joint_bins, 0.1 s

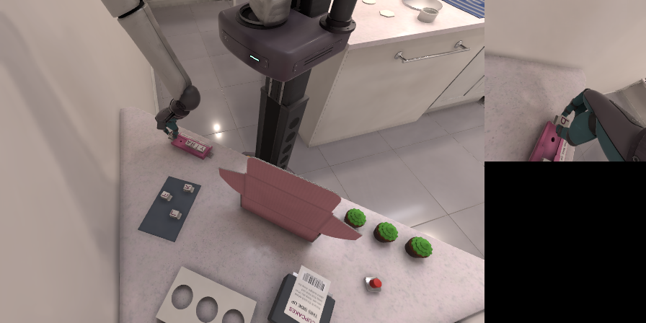R joints 24 81 12 117 44 -58 6, 360 -135 45, 0 0 -100, 38 -93 0, 8, tips 16 31 124, 16 61 125, 6 45 63, -10 43 56, -22 42 51. Torso joints 929. Base. Camera 513 475 693, -36 -44 -82, -78 63 1

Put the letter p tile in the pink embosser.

128 130 128 126 127 128 129 0 128 128 128 128 128 128 128 128 128 128 128 128 128 128 128 128 128 128 128
